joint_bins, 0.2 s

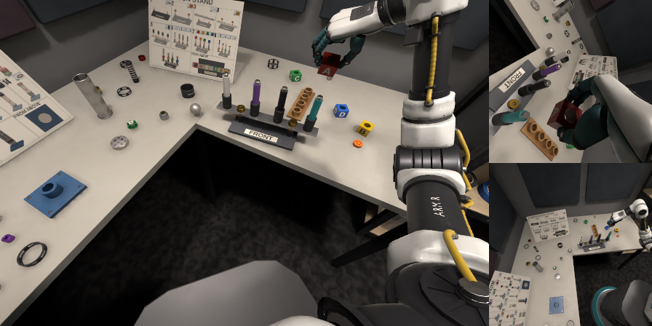R joints 56 50 103 76 -102 -37, 535 -400 280, 31 -13 -94, 56 83 7, 37, tips 15 19 124, 24 71 125, 6 71 125, -10 43 56, -22 42 51. Torso joints 255. Base. Head -18 48. Camera 119 -31 542, 55 -20 -81, -31 -95 3

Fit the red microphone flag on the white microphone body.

136 93 130 94 116 138 58 128 128 128 128 128 128 128 128 128 128 128 128 128 128 128 128 128 128 128 128 128
